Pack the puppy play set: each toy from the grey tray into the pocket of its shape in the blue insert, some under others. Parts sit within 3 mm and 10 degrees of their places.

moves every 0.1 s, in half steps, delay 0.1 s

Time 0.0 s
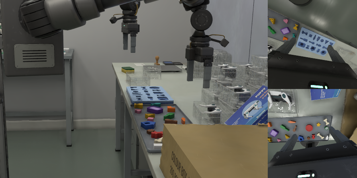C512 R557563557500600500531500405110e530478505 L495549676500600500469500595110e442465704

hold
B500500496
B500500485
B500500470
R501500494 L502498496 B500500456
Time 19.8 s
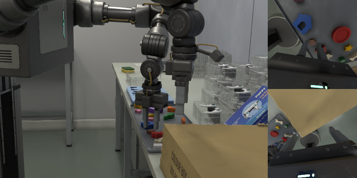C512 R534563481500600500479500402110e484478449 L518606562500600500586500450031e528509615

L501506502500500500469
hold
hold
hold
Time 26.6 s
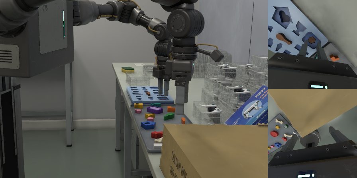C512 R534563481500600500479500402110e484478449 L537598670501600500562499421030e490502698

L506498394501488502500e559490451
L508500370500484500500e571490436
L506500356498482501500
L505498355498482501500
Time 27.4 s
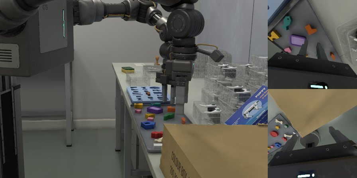C512 R534563481500600500479500402110e484478449 L539598619500600500577500437030e517502666

L501504450
L501506476
L501506494497498499500
L500506500
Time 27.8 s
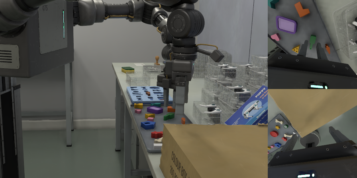C512 R534563481500600500479500402110e484478449 L539599610500600500580500440030e520503661

L498504501500500500500
hold
hold
hold
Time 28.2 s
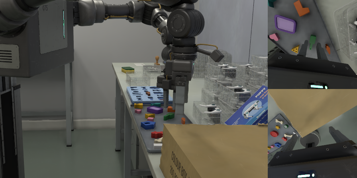C512 R534563481500600500479500402110e484478449 L539599610500600500580500440030e520503661

hold
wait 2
L500508500
L500518500
L500526500
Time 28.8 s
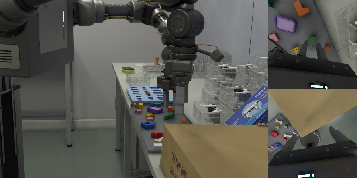C512 R534563481500600500479500402110e484478449 L539601610500600500580500440030e520504660

L501526502
L500522500
L500518500
hold
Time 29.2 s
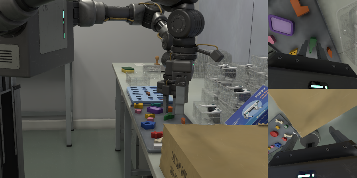C512 R534563481500600500479500402110e484478449 L540606610500600500580500440030e520507660

L500506500500500500470
hold
hold
hold
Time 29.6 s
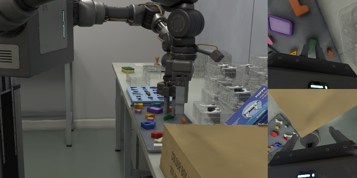C512 R534563481500600500479500402110e484478449 L540607610500600500580500440021e520508660

hold
L500494500
L500486500
L500474500
L498466504
L495462515500496500500
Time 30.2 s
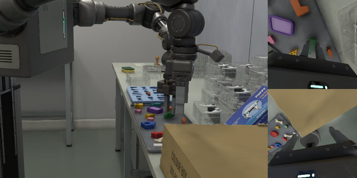C512 R534563481500600500479500402110e484478449 L540603610500600500580500440021e520505661

L491464531500490500500
L483474556500480500500e472480553
L476484582500472500500e459484573
L470494606498464501500
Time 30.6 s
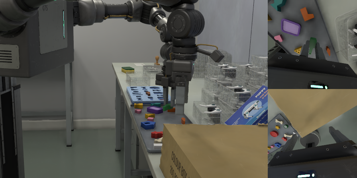C512 R534563481500600500479500402110e484478449 L537597618501600500586500448021e514501671

L467498620498458501500
L464502630501456502500
L464500630501454502500
L464500627500456500500
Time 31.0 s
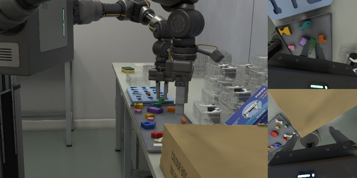C512 R534563481500600500479500402110e484477449 L531596643500600499597500475021e498502691

L465500624502458499500
L468502610502462499500
L475506587500468500500
L484512560501478502500
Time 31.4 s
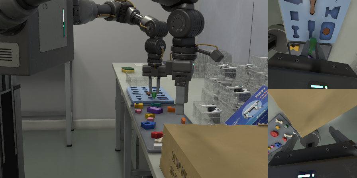C512 R534563481500600500479500402110e484477449 L524597667500600499600500504021e480504704

L490514537501488502500
L496514519500494500500
L497512507
L498510501502498499500
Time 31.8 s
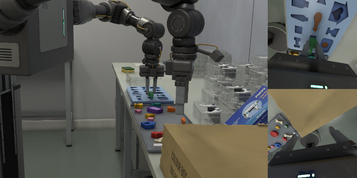C512 R534563481500600500479500402110e484477449 L522600674500600499599500512021e477505706

hold
L502502499500500500500
hold
hold
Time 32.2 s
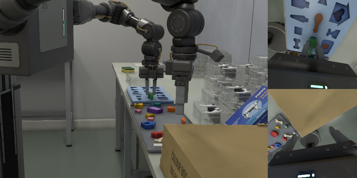C512 R534563481500600500479500402110e484477449 L522601674500600500599500513021e478506706

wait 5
L498502501
L498504501
L498506501
L499508498
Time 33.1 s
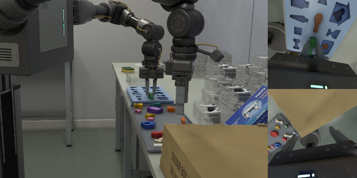C512 R534563481500600500479500402110e484477449 L522601674500600500599500513021e478506706

L499508498
L500508500
L500508500
L500506500500502500510
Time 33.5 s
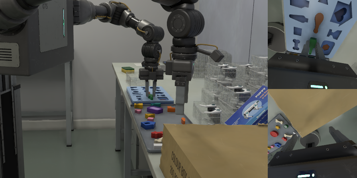C512 R534563481500600500479500402110e484477449 L522603674500600500599500513021e478506706

L500502500500502500506
L500500500500500500500
L500498500500498500500
hold
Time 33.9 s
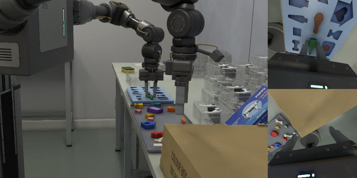C512 R534563481500600500479500402110e484477449 L522604674500600500599500512027e478506706

hold
hold
hold
L500490500
L499480498
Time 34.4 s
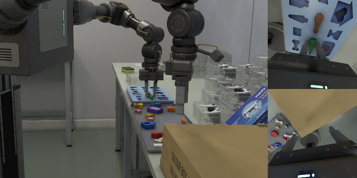C512 R534563481500600500479500402110e484477449 L522603674500600500599500513027e478506706

L500472493
L498472482500502500504
L499480453500508500500
L497490421500512500500
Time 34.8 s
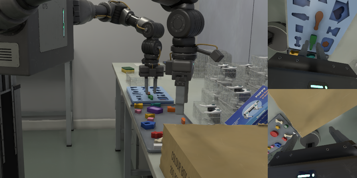C512 R534563481500600500479500402110e484477449 L522598670500600500599500511031e479505705

L496498389500516500500
L497500367500520500500e589498439
L495500354501522502500e603496420
L494500352500522500500e607496404
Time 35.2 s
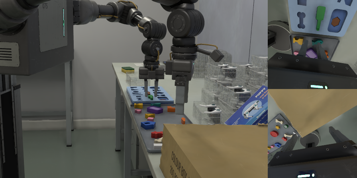C512 R534563481500600500479500402110e484477449 L521597644500600500600500498031e496505694

L494500352498522501500
L494498352498522501500e598492379
Re500500500 L495498357498520501500e590484365
L497498360500520500500e577486364
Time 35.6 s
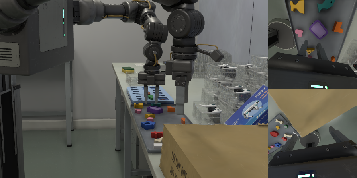C512 R534563481500600500479500402110e484477449 L520597614500600500598500483031e516503669

L496502384500518500500
L496504408500514500500
L496506446498508501500
L498506475
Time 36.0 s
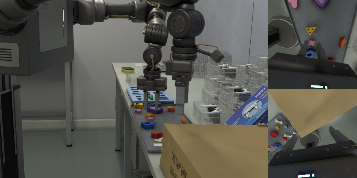C512 R534563481500600500479500402110e484477449 L519598595500600500596500473031e524504650

L500506493
L500506500
hold
hold
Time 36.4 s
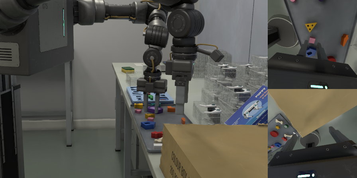C512 R534563481500600500479500402110e484477449 L519599594500600500596500473031e524505649

hold
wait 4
L500508500
L500518500500502500500
L499526498
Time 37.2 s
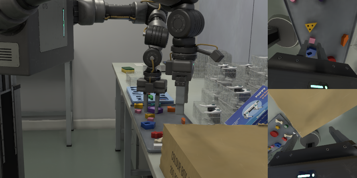C512 R534563481500600500479500402110e484477449 L519600594500600500596500473031e524506649

L499528498
L500524500
L498518501
L498512501
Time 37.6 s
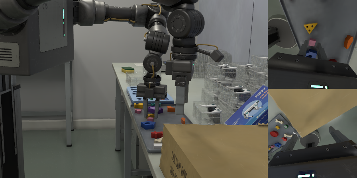C512 R534563481500600500479500402110e484477449 L519605594499600500596501472031e524510648

L500506500501500497469
hold
L499500498500500500500
hold
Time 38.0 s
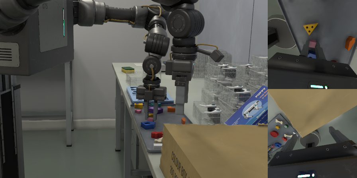C512 R534563481500600500479500402110e484477449 L519607594500600500596500472021e524510648

L500498500
L500492500
L500484500
L499474503
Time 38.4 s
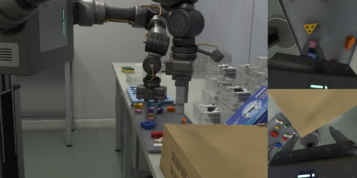C512 R534563481500600500479500402110e484477449 L519605594500600500596500472021e524509648

L499464506
L497462518500498500500e496466519
L495466536500494500500
L490476566500490500500
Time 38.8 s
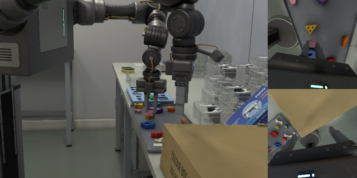C512 R534563481500600500479500402110e484477449 L519598598500600500596500473021e523504653

L487486591501488502500
L484494617501484502500
L482498632500482500500
L479500639500480500500e408496632
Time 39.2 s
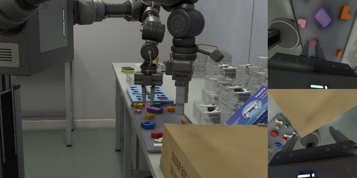C512 R534563481500600500479500402110e484477449 L516596616500600500598500482021e516502668

L479500639500480500500
L481500638500480500500
L481500638500480500500
L481500638503480501500
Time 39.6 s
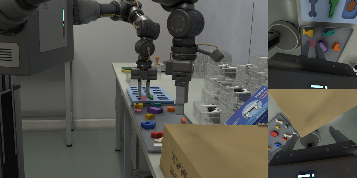C512 R534563481500600500479500402110e484477449 L512596648500600499600500498021e489503699

L481502635503482501500
L483504619502484499500
L485506600500486500500
L489510569500490500500
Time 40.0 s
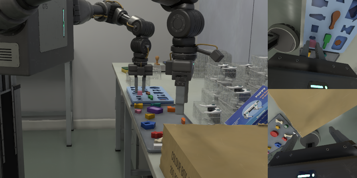C512 R534563481500600500479500402110e484477449 L508597671500600499600500509021e471505709

L495514544502494499500
L499514522502496499500
L501512509
L501508502
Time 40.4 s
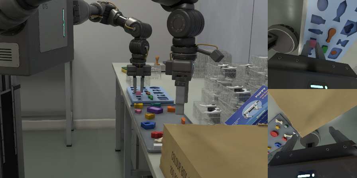C512 R534563481500600500479500402110e484477449 L507600679500600500599500513021e463506712

L500506500
hold
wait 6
L500500500500502500500
L500500500500504500500
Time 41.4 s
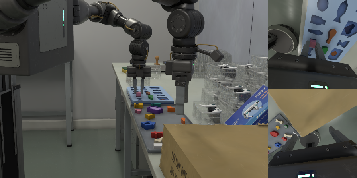C512 R534563481500600500479500402110e484477449 L507601679500600500599500513021e463506712

L500500500500506500500
L500502500
L500504500
L500506500
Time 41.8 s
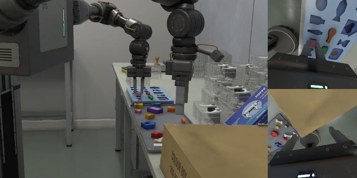C512 R534563481500600500479500402110e484477449 L507601679500600500600500510021e463506712

L500506500
L500508500
L499508498
L499508498
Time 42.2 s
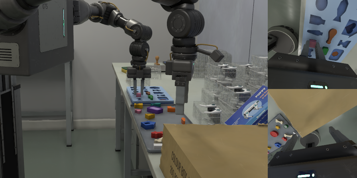C512 R534563481500600500479500402110e484477449 L507602679500600500600500510021e464507712

L500504500500500500510
L500502500500500500506
hold
hold
